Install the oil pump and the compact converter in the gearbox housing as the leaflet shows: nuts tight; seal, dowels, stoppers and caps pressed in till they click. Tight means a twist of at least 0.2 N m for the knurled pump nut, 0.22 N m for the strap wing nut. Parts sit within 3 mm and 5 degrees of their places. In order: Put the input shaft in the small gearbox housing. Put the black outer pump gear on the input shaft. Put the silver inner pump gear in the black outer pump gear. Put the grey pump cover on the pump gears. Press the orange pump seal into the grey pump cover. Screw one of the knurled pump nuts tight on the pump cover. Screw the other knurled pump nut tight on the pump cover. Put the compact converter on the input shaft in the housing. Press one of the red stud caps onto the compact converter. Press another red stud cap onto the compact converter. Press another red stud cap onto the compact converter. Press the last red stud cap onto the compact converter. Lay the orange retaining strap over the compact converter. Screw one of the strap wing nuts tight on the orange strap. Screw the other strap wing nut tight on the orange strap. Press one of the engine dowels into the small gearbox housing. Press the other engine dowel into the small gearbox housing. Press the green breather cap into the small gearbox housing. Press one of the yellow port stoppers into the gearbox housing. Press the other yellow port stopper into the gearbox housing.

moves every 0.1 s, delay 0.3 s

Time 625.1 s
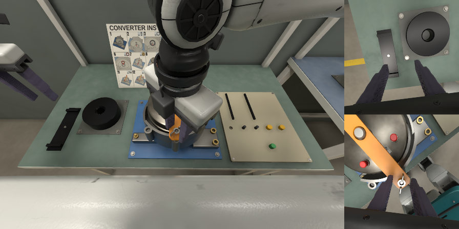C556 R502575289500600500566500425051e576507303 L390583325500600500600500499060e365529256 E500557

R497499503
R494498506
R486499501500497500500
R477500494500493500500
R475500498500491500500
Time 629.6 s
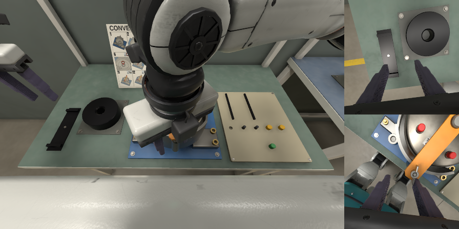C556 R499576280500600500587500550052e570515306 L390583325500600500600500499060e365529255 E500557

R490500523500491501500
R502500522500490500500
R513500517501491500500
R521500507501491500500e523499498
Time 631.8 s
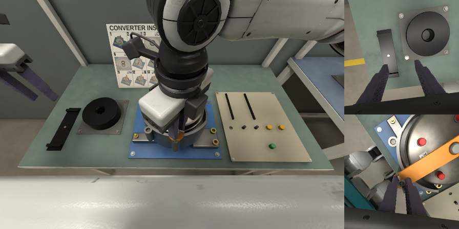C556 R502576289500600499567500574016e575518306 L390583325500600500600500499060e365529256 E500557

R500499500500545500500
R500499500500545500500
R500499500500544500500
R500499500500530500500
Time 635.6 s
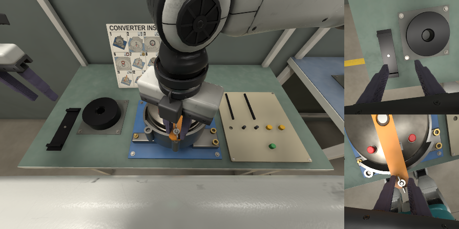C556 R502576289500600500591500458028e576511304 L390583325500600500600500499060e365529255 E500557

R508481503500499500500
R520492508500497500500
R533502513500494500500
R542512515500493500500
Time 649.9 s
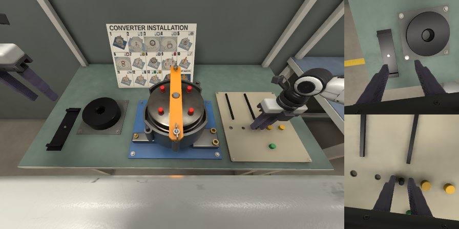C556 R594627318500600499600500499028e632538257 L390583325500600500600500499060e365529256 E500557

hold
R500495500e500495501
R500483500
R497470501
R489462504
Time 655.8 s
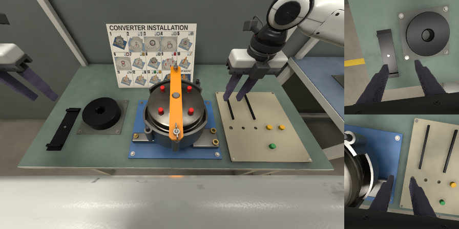C556 R556590327499600500600501499036e617529283 L390583325500600500600500499060e365529255 E500557

R541520472
R541521472
R541522473
R539525474
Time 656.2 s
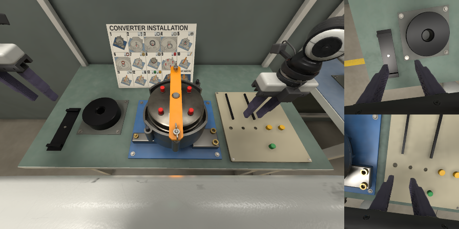C556 R575598314499600500600501499036e630532262 L390583325500600500600500499060e365529255 E500557

R537528475
R530528480
R519526488
R509519494
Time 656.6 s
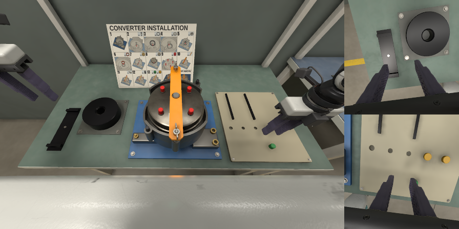C556 R593609302499600500600501499036e636532241 L390583325500600500600500499060e365529255 E500557

R504508498
hold
hold
hold
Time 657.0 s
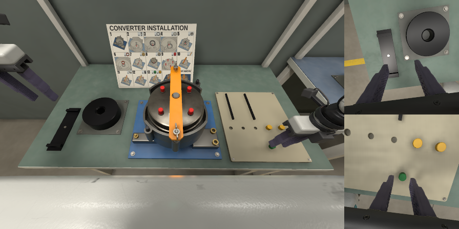C556 R602620296499600500600501500036e637531232 L390583325500600500600500499060e365529255 E500557

R499509502
R500518503
R500518502
R500512501
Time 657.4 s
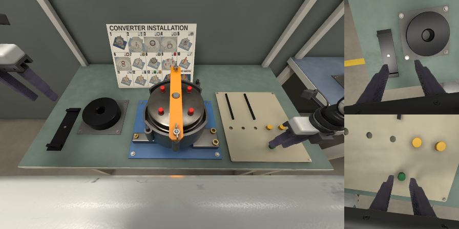C556 R603620296500600500600500499036e637531232 L390583325500600500600500499060e365529255 E500557

R500506500
hold
hold
R500500500500500500473
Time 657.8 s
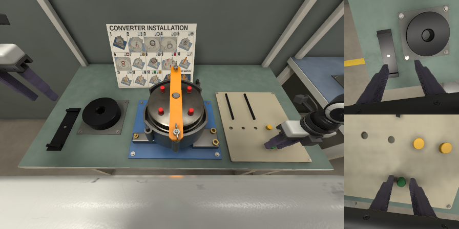C556 R603627296500600500600500499036e637533235 L390583325500600500600500499060e365529256 E500557

hold
hold
hold
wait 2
R500498500
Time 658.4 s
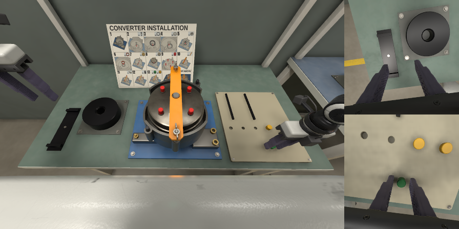C556 R603627296500600500600500499035e637533235 L390583325500600500600500499060e365529255 E500557

R499488500
R497476500
R489466501
R478461501500498500500
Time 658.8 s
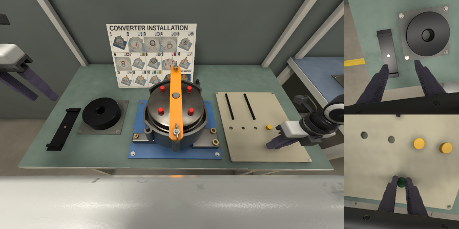C556 R603627296500600500600500499019e637533235 L390583325500600500600500499060e365529255 E500557

R468462502499497500500
R461466503499497500500
R457470503499496500500
R455472503500496500500
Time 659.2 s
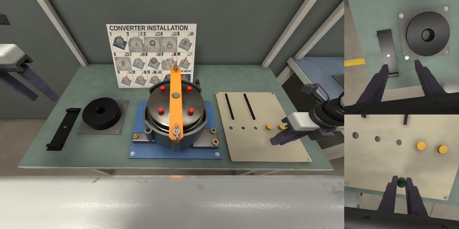C556 R597613297500600500600500501019e637531234 L390583325500600500600500499060e365529256 E500557

R454474503500496501500e490494543 Le501500500
R453476503499496501500e485490546 Le501500500
R452478503499496501500e480491549
R452479503500496500500e476492549
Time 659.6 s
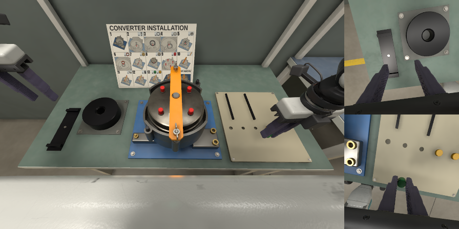C556 R579599298501600500600499506019e635532248 L390583325500600500600500499060e365529256 E500557

R452479503500496500500e471489548
R451480503500496501500
R450481503500495501500
R450482503500495501500
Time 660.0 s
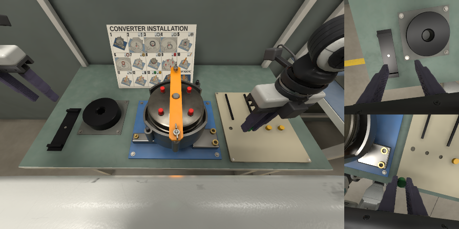C556 R558589299501600500599499512019e626528270 L390583325500600500600500499060e365530256 E500557

R450483503500496501500
R450484503500496501500
R449486504500495501500
R449488503500495501500e452485520
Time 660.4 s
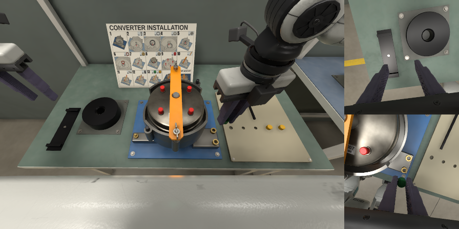C556 R536579301501600500598499519019e609522290 L390583325500600500600500499060e365529256 E500557

R449491503500496501500e452487516
R448494504501496501500
R447498504501495501500
R447502504501495501500
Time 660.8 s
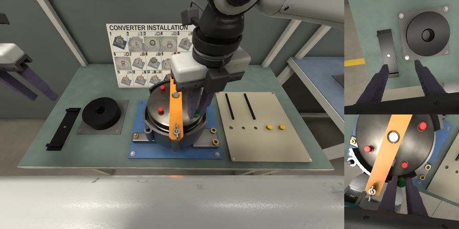C556 R513573302501600499597499526019e587516302 L390583325500600500600500499060e365529256 E500557

R449509504500496501500
R451516504500496501500
R456525504501496501500
R462534503501497501500
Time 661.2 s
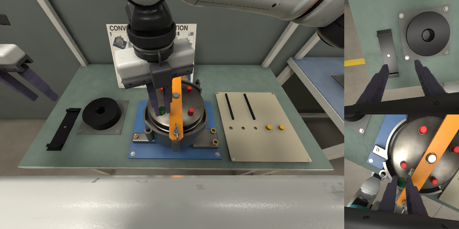C556 R490572304501600499595499532019e563514307 L390583325500600500600500499060e365529256 E500557

R471543503501497502500e476519498
R479548503
R487550502
R492550501
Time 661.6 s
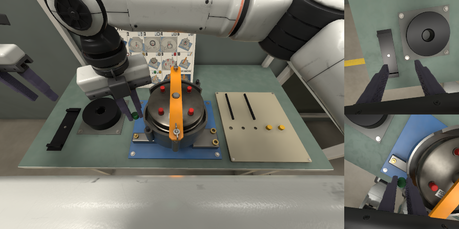C556 R470583305501600499593499537019e544520306 L390583325500600500600500499060e365530256 E500557

R496541501500499500500
R499530501
R500516501
hold
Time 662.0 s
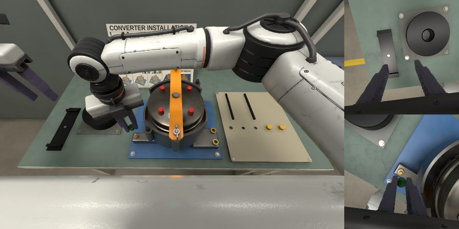C556 R463604305500600499592500539019e538530305 L390583325500600500600500499060e365529256 E500557

hold
hold
hold
R500507500
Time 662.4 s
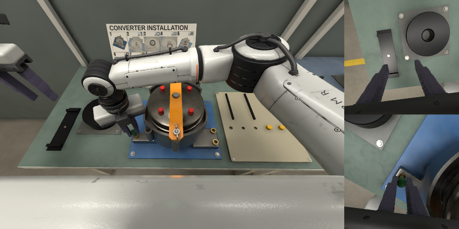C556 R462612305500600499592500540019e537535305 L390583325500600500600500499060e365529256 E500557

R500513501
R500514500
R500511500e499503499
R500512500e499503499
R500510500e501502500
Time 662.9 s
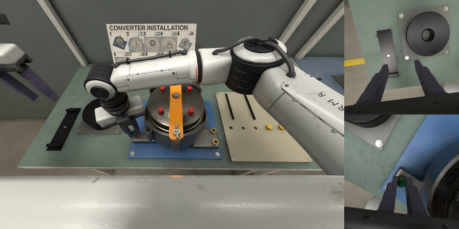C556 R462615306500600499592500540019e537537305 L390583325500600500600500499060e365529256 E500557

R500508501e500503500
R500507501500500500500
R500504501
R500501501
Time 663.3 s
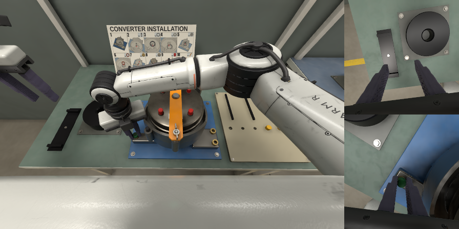C556 R462619306500600499592500540019e536538305 L390583325500600500600500499060e365530256 E500557

R500500501
hold
hold
R500500501500500500511
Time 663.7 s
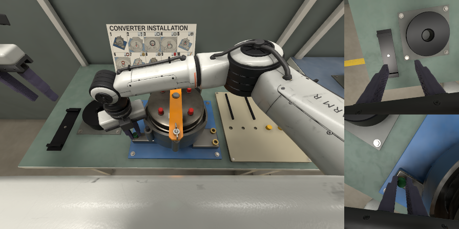C556 R462618306500600499592500540019e536538305 L390583325500600500600500499060e365530256 E500557

hold
hold
hold
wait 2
R500493499
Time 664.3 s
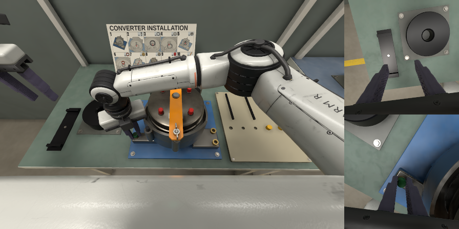C556 R462618306500600499592500540019e536538305 L390583325500600500600500499060e365529256 E500557

R500480499
R500465500
R500455500
R503449500
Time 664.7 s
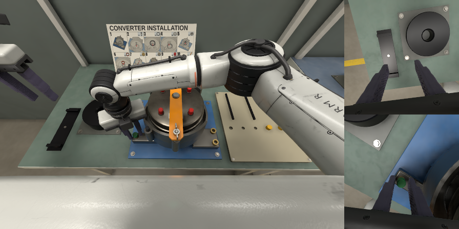C556 R462617306500600499592500540030e537537305 L390583325500600500600500499060e365529256 E500557

R506447500e505470500
R514450501500500500508
R525455502
R536464503
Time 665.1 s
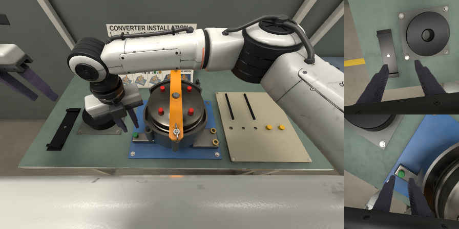C556 R463598306500600500592500540030e538528306 L390583325500600500600500499060e365529256 E500557

R545475504
R550484504
R553490505e549496499
R554496505e550499496
